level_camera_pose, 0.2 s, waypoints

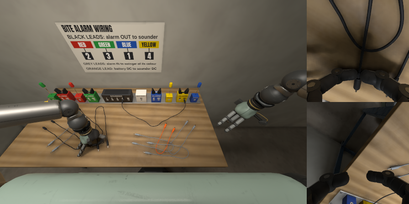R 447 533 298, -15 99 9, -77 -6 -64, 25, tips 0 -22 129, 23 102 129, 0 20 131, -23 103 129. L -345 660 183, 3 98 -17, 90 5 44, 3, tips 0 13 129, 23 -103 129, 0 -8 132, -23 -98 133. Base. Head 0 52. Camera 661, 0 79 62, 100 0 0
R612633324485599509423494436025t500500500i500500500m500500500r500500500 L414665296503598483590505544003t500500500i500500500m500500500r500500500 B500500500 E500500

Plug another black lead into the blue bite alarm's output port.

L414665296503598482590506544000t500491493i500505504m500517486r500501501 E499500
